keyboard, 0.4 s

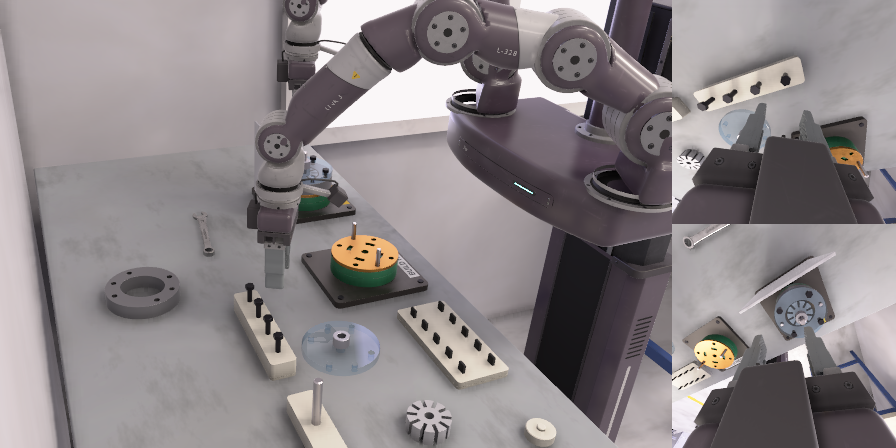R -46 474 1308, 0 100 0, -8 0 100, 56. L -59 589 932, 0 100 0, 8 0 100, 50. Base. Camera 1527, 3 47 88, 100 -6 0

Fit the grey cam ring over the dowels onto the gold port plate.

R> d3 r2 s1 L> d3 r1 s1 B 29 -28 0.0
